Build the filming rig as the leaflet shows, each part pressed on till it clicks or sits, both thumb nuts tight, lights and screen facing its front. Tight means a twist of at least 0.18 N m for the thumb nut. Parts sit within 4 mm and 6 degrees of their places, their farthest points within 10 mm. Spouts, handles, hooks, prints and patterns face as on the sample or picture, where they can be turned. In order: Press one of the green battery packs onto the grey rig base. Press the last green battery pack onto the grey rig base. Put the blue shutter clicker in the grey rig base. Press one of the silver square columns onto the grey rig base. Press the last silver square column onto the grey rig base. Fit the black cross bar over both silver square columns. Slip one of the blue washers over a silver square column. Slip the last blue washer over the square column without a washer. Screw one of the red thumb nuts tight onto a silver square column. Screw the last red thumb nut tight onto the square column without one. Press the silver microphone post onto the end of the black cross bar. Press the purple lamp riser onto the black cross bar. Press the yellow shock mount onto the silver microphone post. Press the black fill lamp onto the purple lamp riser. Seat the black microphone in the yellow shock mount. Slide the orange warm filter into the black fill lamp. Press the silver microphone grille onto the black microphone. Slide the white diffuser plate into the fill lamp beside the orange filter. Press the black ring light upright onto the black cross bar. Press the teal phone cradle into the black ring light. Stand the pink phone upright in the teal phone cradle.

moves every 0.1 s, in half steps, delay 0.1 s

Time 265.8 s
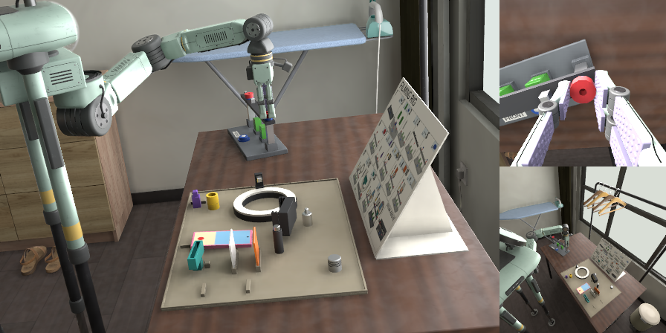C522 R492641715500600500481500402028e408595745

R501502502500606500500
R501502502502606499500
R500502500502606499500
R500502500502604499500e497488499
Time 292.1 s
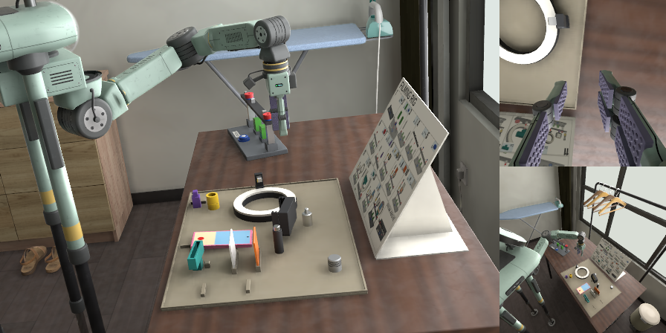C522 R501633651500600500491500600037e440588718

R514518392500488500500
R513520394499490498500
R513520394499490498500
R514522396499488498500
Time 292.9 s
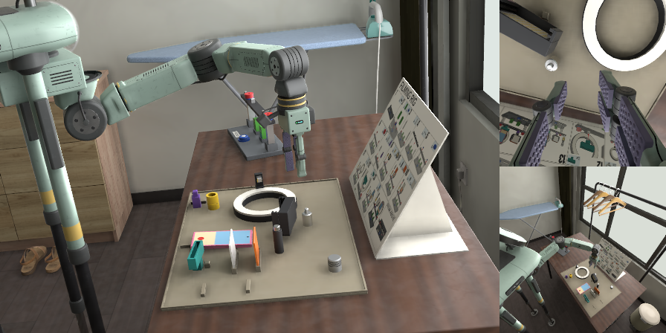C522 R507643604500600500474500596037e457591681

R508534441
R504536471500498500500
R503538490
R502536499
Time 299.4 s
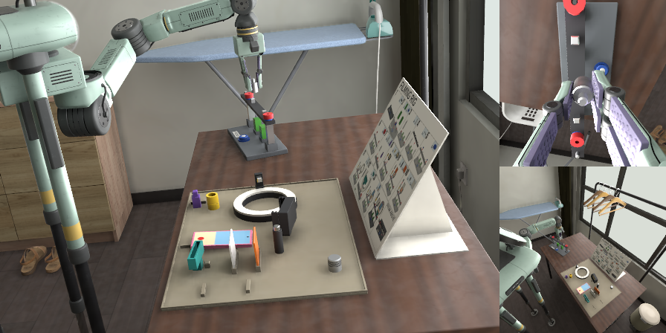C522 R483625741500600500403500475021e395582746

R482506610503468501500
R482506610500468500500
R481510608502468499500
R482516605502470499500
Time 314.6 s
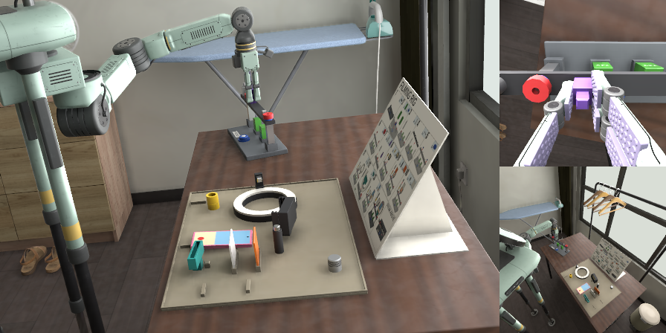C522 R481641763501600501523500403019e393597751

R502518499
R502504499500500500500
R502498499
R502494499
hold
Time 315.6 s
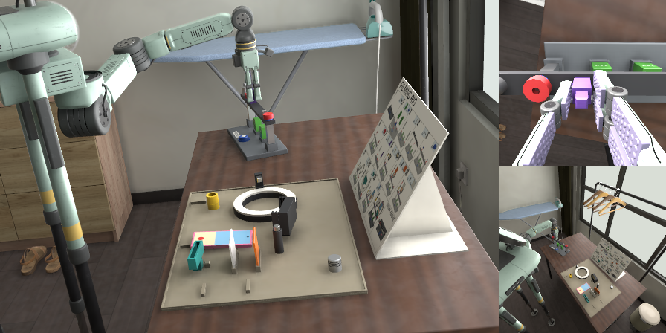C522 R481640763501600500523500403028e392596751

hold
hold
R498492501
R500476500
R499454498
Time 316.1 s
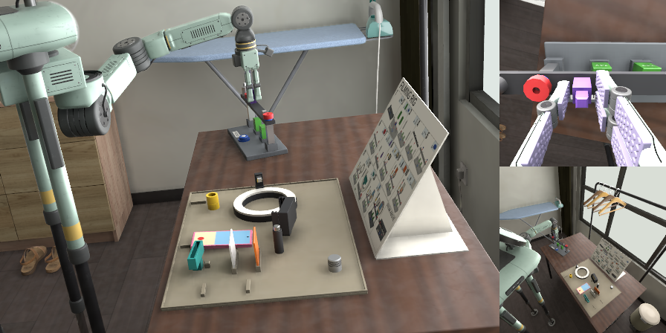C522 R481640763501600500523500403030e392596751

R498436494
R494432474501502502514
R489442444501506502500
R483464421500508500500
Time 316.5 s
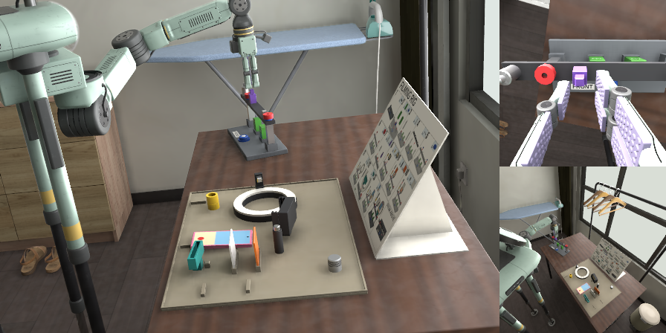C522 R480627760501600500522500403030e393589749

R479480405500510500500
R477494400500510500500e484498502
R477504395498510501500
R475512396498510501500
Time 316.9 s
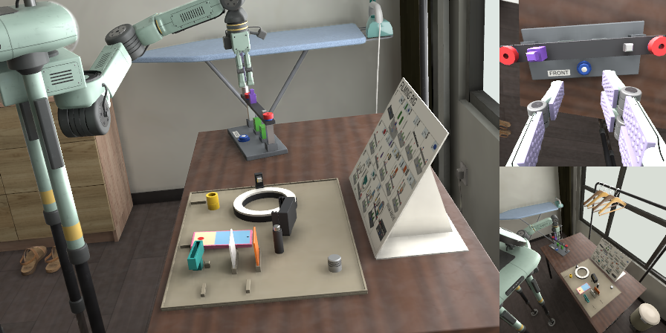C522 R476622740502600501515501401044e389586749

R476514398498510501500
R478518397498508501500
R480522396498508501500
R478524397499510503500
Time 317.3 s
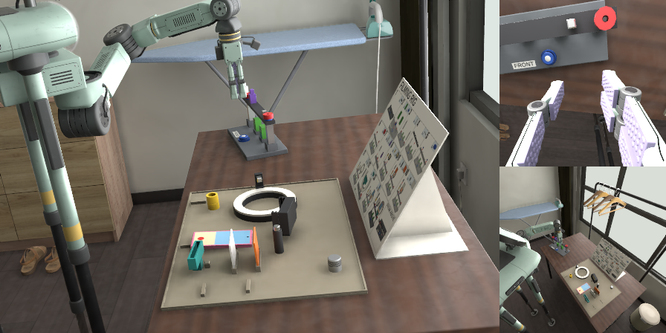C522 R471625718502600501508501400044e389586749

R478524397499510503500
R477526395496510501500
R479528399496510501500
R479530399498510501500
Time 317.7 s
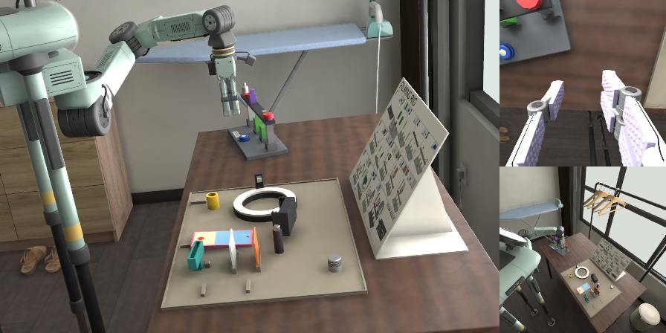C522 R466630695501600501501501400044e394584747

R478532397498510501500e551500483
R479530399497510499500e556500479
R478532397497510499500e562496472
R477534402500508500500e566492464
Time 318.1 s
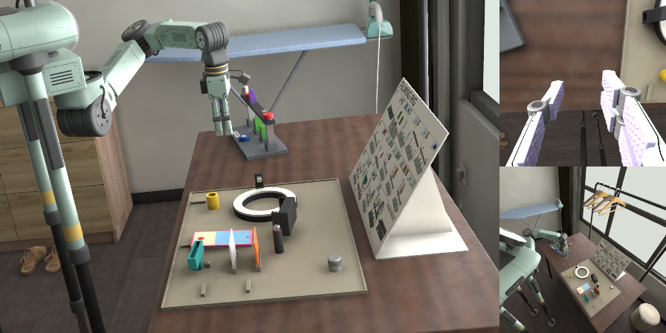C522 R461637672501600500493501400044e405583743

R478536403498508501500e576516463
R480536403498510501500e587534458
R481538405498510501500e583522447
R479540405498508501500e573508440
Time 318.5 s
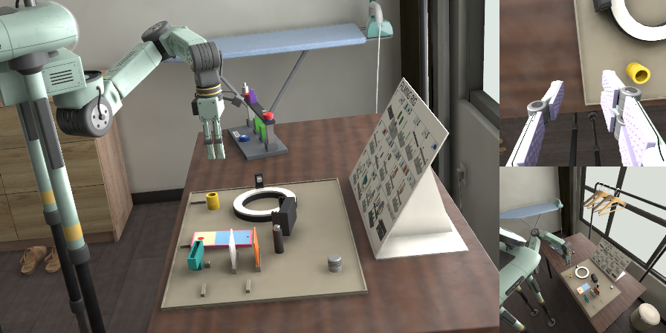C522 R456645651500600501486501401044e422586734

R481540411498508501500
R484536431500508500500
R490532452
R494520474497502499500
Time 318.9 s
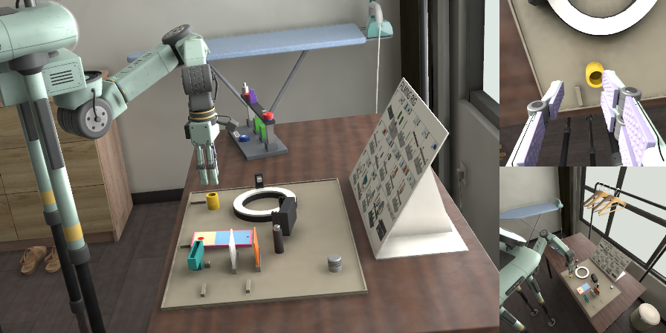C522 R452653632500600501480501402044e437586720

R499508492
R500502500
hold
hold
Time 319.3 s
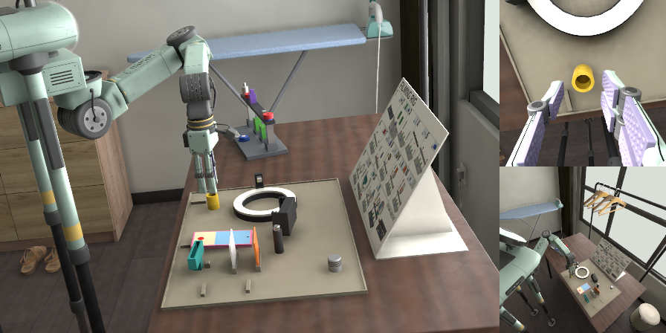C522 R452656629500600500479500402044e440587718

R500510500
R500520500
R500532500
R500540500
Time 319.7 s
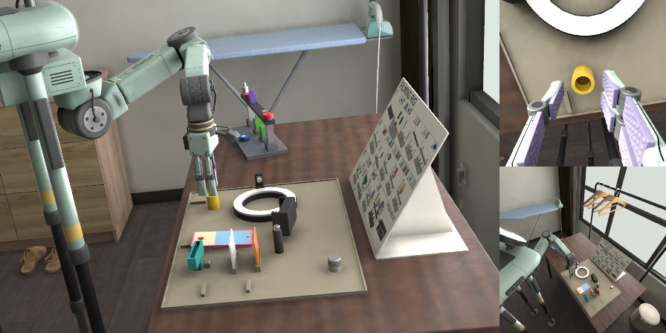C522 R452658629500600500479500402044e440588718

R500538500
R500526500
R500512500
hold
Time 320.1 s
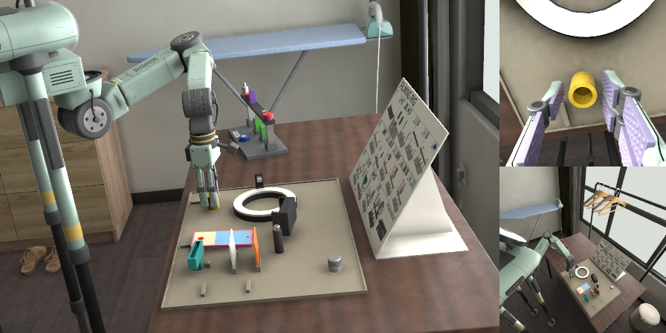C522 R452666628500600500479500402044e442591717

hold
R500500500500500500475
hold
hold
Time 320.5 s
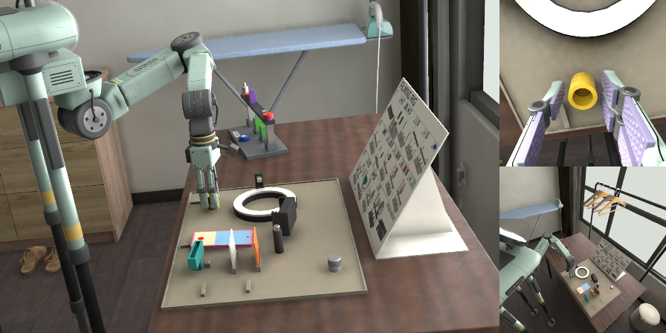C522 R451666628500600500479500402040e442591717

hold
hold
hold
hold
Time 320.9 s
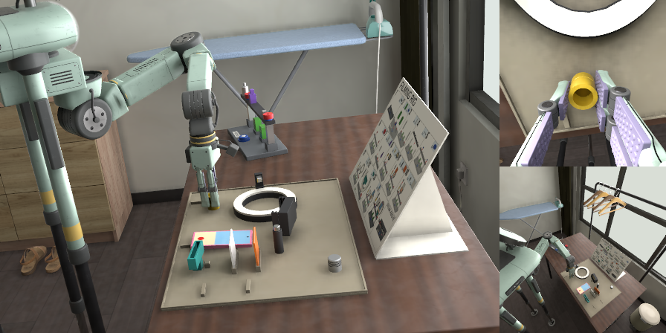C522 R451666628500600500479500402028e442591717

hold
hold
hold
R502484506
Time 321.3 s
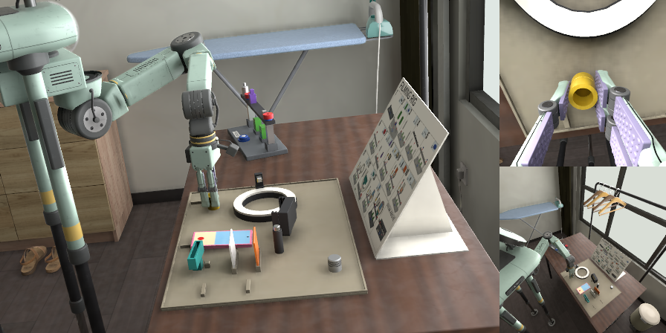C522 R452666628500600500479500402028e442591717

R503466514
R506456543
R509452569
R513452589e429500572
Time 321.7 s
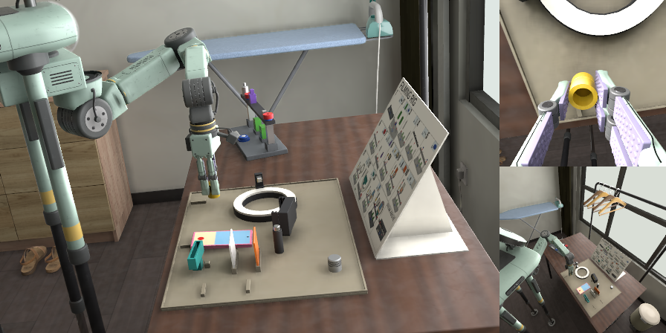C522 R453659635501600500479500402028e437589722

R514456598501502502500
R515462601
R516466603502502499500
R516470603502502499500
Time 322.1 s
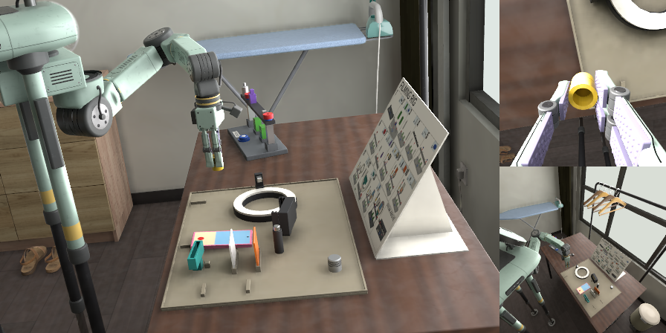C522 R456649657500600499478499403028e420589737

R516470603
R516472603
R515472606503502501500
R515472608
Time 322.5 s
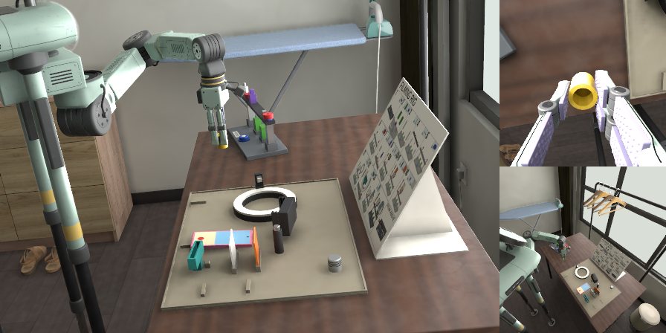C522 R459643679500600499477499403028e402592747

R515474608502502499500
R516478603e443486509
R518478602502502499500e450478504
R517476605
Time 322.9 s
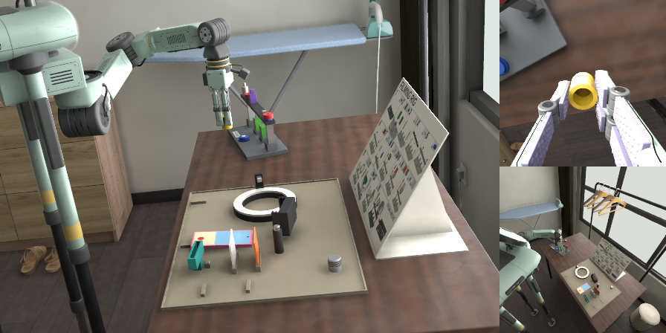C522 R462637703500600500475500403028e388592751

R516478603
R517478607500502500500e476484499
R517480607e478470493
R517480605
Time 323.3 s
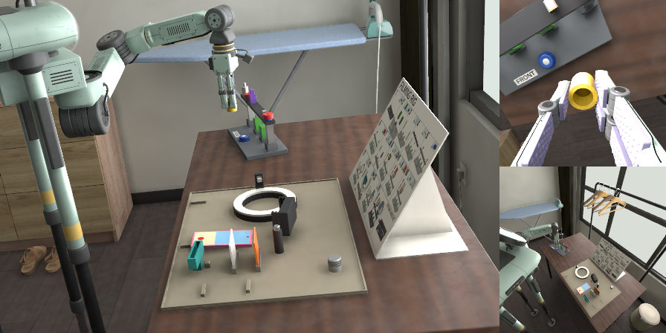C522 R466632726500600499474499403028e381590752

R515480608504502499500
R517482605
R518484604
R518484609
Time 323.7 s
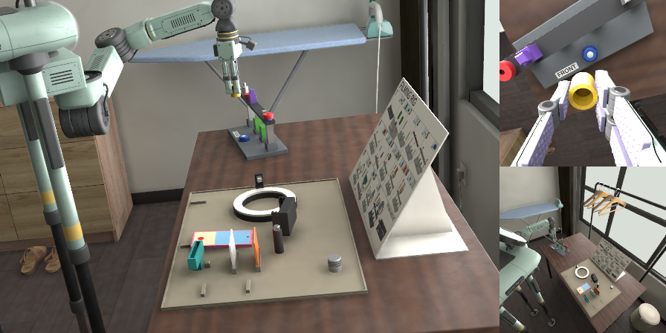C522 R469627750500600499473500404028e380588751

R517486605502502499500
R518488604
R518490602502502499500
R517494594
